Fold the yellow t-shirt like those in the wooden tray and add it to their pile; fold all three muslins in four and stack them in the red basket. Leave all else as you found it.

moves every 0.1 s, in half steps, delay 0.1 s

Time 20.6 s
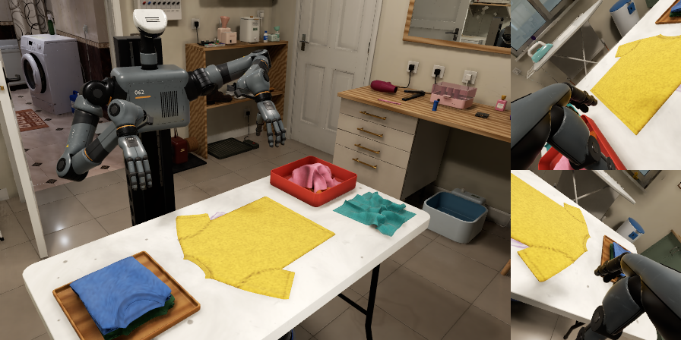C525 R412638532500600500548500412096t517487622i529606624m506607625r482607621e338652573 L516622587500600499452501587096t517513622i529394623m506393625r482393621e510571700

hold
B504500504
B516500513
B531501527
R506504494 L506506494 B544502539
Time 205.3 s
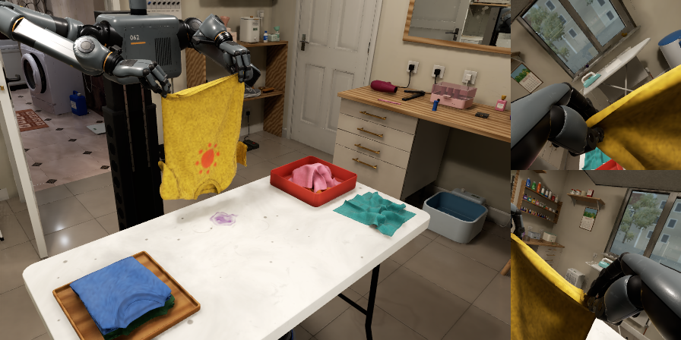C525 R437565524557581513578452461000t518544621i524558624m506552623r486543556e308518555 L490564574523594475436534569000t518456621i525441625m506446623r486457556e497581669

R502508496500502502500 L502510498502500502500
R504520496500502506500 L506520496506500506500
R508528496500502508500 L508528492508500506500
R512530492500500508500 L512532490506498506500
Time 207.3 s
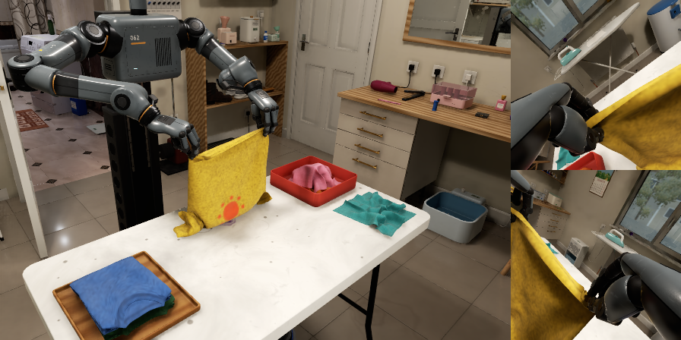C525 R459603501534594508588471462000t518544621i524558624m506553623r486543556e337559537 L513603551509599491432512572000t518456621i525441625m506446623r486457556e493583661

R530536468498500506500 L530540468502500502500
R530538468498500506500 L531538466
R531538466498500506500 L532536469502500502500
R530534468498498506500 L528534470
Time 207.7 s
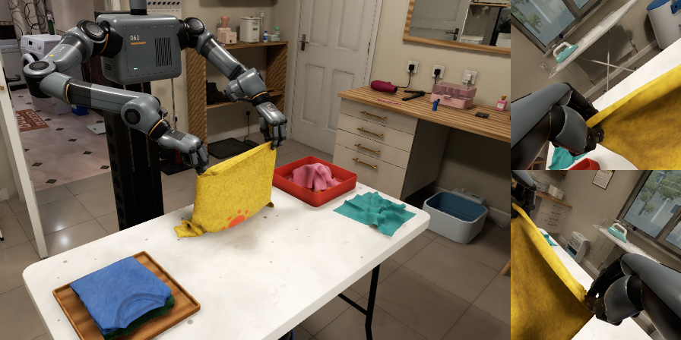C525 R466612494530595507589475463000t518544621i524558624m506553623r486543556e348563536 L519612544507600493432510573000t518456621i525441625m506446623r486457556e491582655

R518520480 L518520480
R506506494498500502500 L506506494
hold
hold
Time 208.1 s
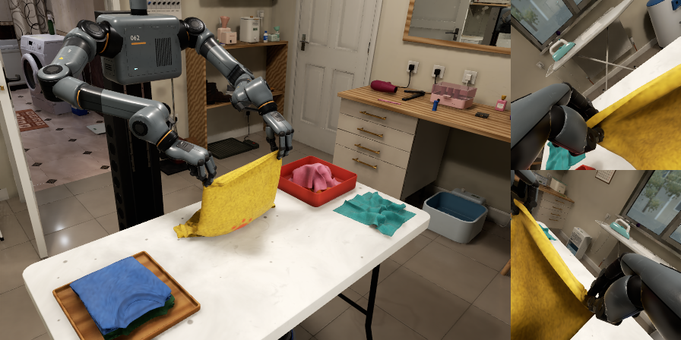C525 R470617489527596507591477464000t518544621i524558624m506553623r486543556e356564536 L523617539506600494432509573000t518456621i525441625m506446623r486457556e490581650

hold
hold
R500502498
hold
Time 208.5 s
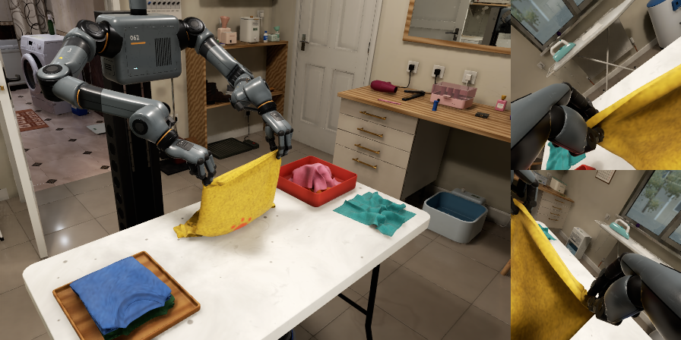C525 R470617490527596507590477464000t518544621i524558624m506553623r486543556e356564536 L523617540506600493432509573000t518456621i525441625m506446623r486457556e489581650

hold
hold
hold
hold
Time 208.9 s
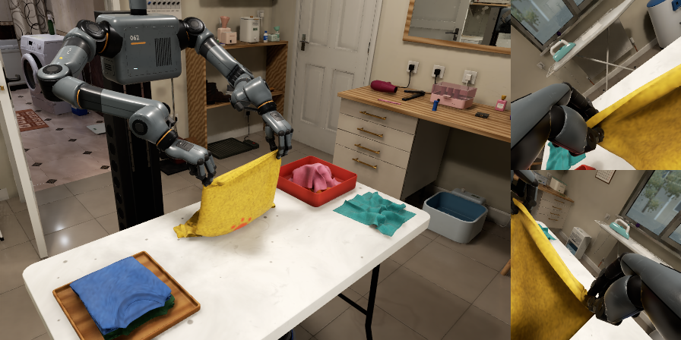C525 R470617489527596507590477464000t518544621i524558624m506553623r486543556e356564536 L523617540506600493432509573000t518456621i525441625m506446623r486457556e489581650

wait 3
R498500502
L498500502 B501500500
R496500502 L496500504 B502500500
R496500504 L496500504 B503500500
